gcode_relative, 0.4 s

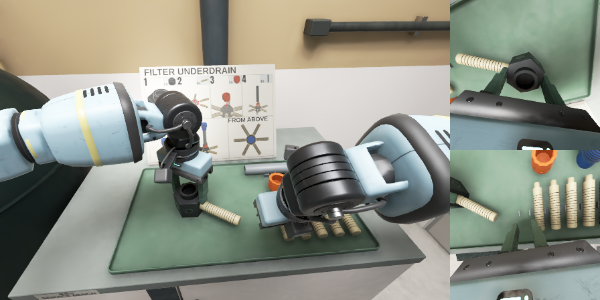R 450 -137 64, 37 2 -93, 9 -100 1, 26. L 552 44 56, 0 0 -100, 55 84 0, 68. Base. Head -6 37. Camera 212 -9 432, 80 -8 -60, -10 -100 0

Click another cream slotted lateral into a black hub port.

T1 G91 G1 X1.2 Y-28.0 Z-1.9 A-0.1 B-0.1 C-5.7 S26.5
T2 G91 G1 X-0.3 Y-0.5 Z0.0 A0.0 B0.0 C26.6 S57.0
